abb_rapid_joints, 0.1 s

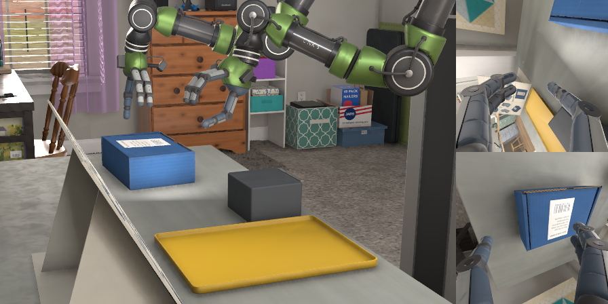R joints 16 25 82 -15 -94 -109, 621 -352 141, 12 38 -92, -6 93 37, 126, tips 0 -74 145, 12 73 147, -12 72 147. L joints -35 12 102 -11 -103 44, 585 -5 190, 80 18 -57, -56 -13 -82, 50, tips 0 34 146, 12 -33 147, -12 -33 147. Torso joints 670. Base. Camera 1131 1341 454, -40 -88 -24, -91 41 1
T_ROB_R: MoveAbsJ [16.4,24.8,82.5,-14.8,-94.4,-108.7], vmax, fine, tool0;
T_ROB_R: g_MoveTo 126.1;
T_ROB_R: Set_thumb [0.0,-74.1,145.4];
T_ROB_R: Set_index [11.5,72.6,146.9];
T_ROB_R: Set_middle [-11.5,71.6,147.0];
T_ROB_L: MoveAbsJ [-35.2,12.2,101.6,-11.3,-103.3,44.1], vmax, fine, tool0;
T_ROB_L: g_MoveTo 49.8;
T_ROB_L: Set_thumb [0.0,33.7,145.7];
T_ROB_L: Set_index [11.5,-33.2,146.6];
T_ROB_L: Set_middle [-11.5,-33.2,146.5];
Set_torso [670.1];
Set_base [0.0,0.0,0.0];

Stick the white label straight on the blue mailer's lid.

T_ROB_R: MoveAbsJ [24.5,28.4,83.9,-8.4,-92.3,-115.1], vmax, fine, tool0;
T_ROB_R: Set_thumb [0.0,-74.3,144.9];
T_ROB_R: Set_index [11.5,73.3,146.9];
T_ROB_R: Set_middle [-11.5,72.7,147.0];
T_ROB_L: MoveAbsJ [-35.1,12.3,101.4,-11.3,-103.2,44.1], vmax, fine, tool0;
T_ROB_L: g_MoveTo 50.0;
T_ROB_L: Set_thumb [0.0,33.8,145.7];
T_ROB_L: Set_index [11.5,-33.3,146.5];
T_ROB_L: Set_middle [-11.5,-33.3,146.5];
Set_base [0.0,-0.1,0.0];
